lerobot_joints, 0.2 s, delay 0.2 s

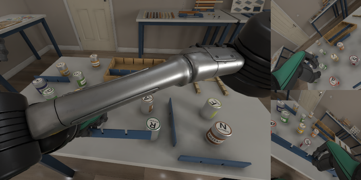R joints 109 -7 -87 115 -114 106 -63, 301 154 963, 1 0 -100, 100 1 1, 0, tips 15 38 124, 24 52 126, 7 53 125, -10 43 56, -22 42 51. L joints 9 76 49 127 87 -105 27, 371 377 1120, 0 0 -100, -100 0 0, 17, tips 15 -31 124, 23 -63 125, 6 -63 125, -10 -41 66, -21 -39 59. Torso joints 204. Base. Head 7 34. Camera 163 11 1256, 71 10 -70, 12 -99 -2
{"right_j1.pos": 109.3, "right_j2.pos": -6.9, "right_j3.pos": -87.4, "right_j4.pos": 114.9, "right_j5.pos": -114.1, "right_j6.pos": 106.3, "right_j7.pos": -62.7, "right_grip.pos": 0, "right_thumb_x.pos": 15.0, "right_thumb_y.pos": 37.8, "right_thumb_z.pos": 123.8, "right_index_x.pos": 23.8, "right_index_y.pos": 51.9, "right_index_z.pos": 125.7, "right_middle_x.pos": 6.7, "right_middle_y.pos": 53.3, "right_middle_z.pos": 125.0, "right_ring_x.pos": -9.7, "right_ring_y.pos": 42.6, "right_ring_z.pos": 56.0, "right_little_x.pos": -21.9, "right_little_y.pos": 41.6, "right_little_z.pos": 51.1, "left_j1.pos": 9.3, "left_j2.pos": 76.3, "left_j3.pos": 48.8, "left_j4.pos": 126.9, "left_j5.pos": 87.3, "left_j6.pos": -104.6, "left_j7.pos": 27.2, "left_grip.pos": 18, "left_thumb_x.pos": 15.2, "left_thumb_y.pos": -30.9, "left_thumb_z.pos": 124.4, "left_index_x.pos": 23.4, "left_index_y.pos": -63.2, "left_index_z.pos": 124.9, "left_middle_x.pos": 6.0, "left_middle_y.pos": -63.2, "left_middle_z.pos": 125.5, "left_ring_x.pos": -9.7, "left_ring_y.pos": -40.5, "left_ring_z.pos": 65.9, "left_little_x.pos": -21.3, "left_little_y.pos": -38.7, "left_little_z.pos": 59.3, "t1.pos": 204.4, "forward.pos": 0.0, "left.pos": 0.0, "turn_left.pos": 0.0, "pan.pos": 6.9, "tilt.pos": 34.2}

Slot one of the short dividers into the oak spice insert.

{"right_j1.pos": 109.1, "right_j2.pos": -6.4, "right_j3.pos": -87.5, "right_j4.pos": 115.0, "right_j5.pos": -114.3, "right_j6.pos": 105.9, "right_j7.pos": -63.0, "right_grip.pos": 0, "right_thumb_x.pos": 17.1, "right_thumb_y.pos": 55.2, "right_thumb_z.pos": 117.0, "right_index_x.pos": 21.8, "right_index_y.pos": 43.1, "right_index_z.pos": 122.1, "right_middle_x.pos": 5.3, "right_middle_y.pos": 46.1, "right_middle_z.pos": 121.4, "right_ring_x.pos": -9.9, "right_ring_y.pos": 42.0, "right_ring_z.pos": 56.2, "right_little_x.pos": -21.6, "right_little_y.pos": 41.6, "right_little_z.pos": 51.3, "left_j1.pos": 9.1, "left_j2.pos": 77.1, "left_j3.pos": 48.2, "left_j4.pos": 126.6, "left_j5.pos": 87.4, "left_j6.pos": -103.8, "left_j7.pos": 27.5, "left_grip.pos": 18, "left_thumb_x.pos": 15.2, "left_thumb_y.pos": -31.1, "left_thumb_z.pos": 124.4, "left_index_x.pos": 23.9, "left_index_y.pos": -63.1, "left_index_z.pos": 124.8, "left_middle_x.pos": 6.0, "left_middle_y.pos": -63.2, "left_middle_z.pos": 125.5, "left_ring_x.pos": -9.7, "left_ring_y.pos": -40.7, "left_ring_z.pos": 65.8, "left_little_x.pos": -21.2, "left_little_y.pos": -38.6, "left_little_z.pos": 59.2, "t1.pos": 204.4, "forward.pos": 18.8, "left.pos": -5.9, "turn_left.pos": 0.0, "pan.pos": 6.9, "tilt.pos": 34.2}
